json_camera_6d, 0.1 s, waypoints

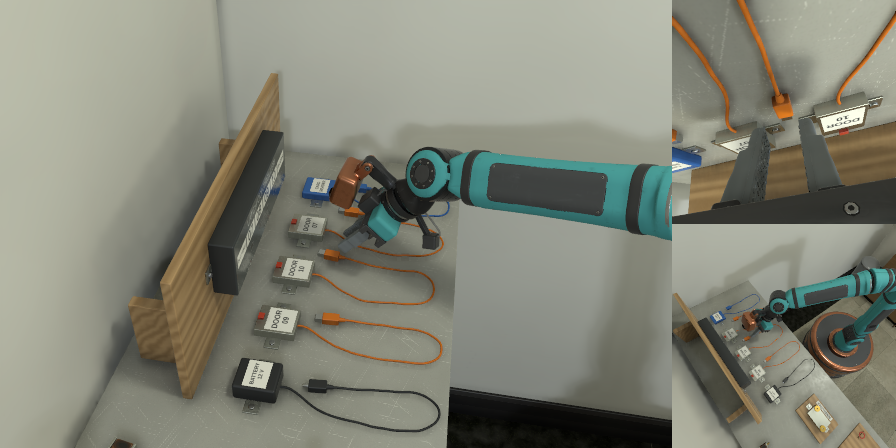R 23 27 1219, -63 47 62, -28 60 -74, 26. Camera 849, 2 -77 -64
{"arm": {"position": [0.023, 0.027, 1.219], "rotation": [0.724, 0.644, 0.247, -0.283, 0.605, -0.744], "gripper": 0.026}}

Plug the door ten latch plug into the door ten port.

{"arm": {"position": [0.005, 0.041, 1.238], "rotation": [0.733, 0.635, 0.244, -0.277, 0.606, -0.746], "gripper": 0.026}}
